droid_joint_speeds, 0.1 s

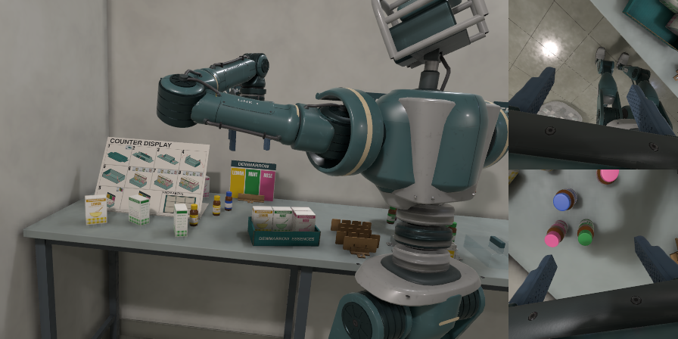R joints 106 71 -121 95 -85 74 -22, 438 -423 145, 0 1 -100, -70 72 1, 97. L joints 112 73 -85 127 112 -106 57, 319 289 342, -1 -1 -100, 0 -100 1, 90. Torso joints 490. Base. Camera -531 684 482, 88 -43 -21, -42 -90 7

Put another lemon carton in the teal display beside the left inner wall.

[-0.16, 0.12, 0.13, -0.85, 0.20, 0.06, -1.70, 0.12, 0.00, 0.00, 0.00, 0.00, 0.00, 0.00, 0.00, 0.18, 0.000, 0.000, 0.000, 0.00]
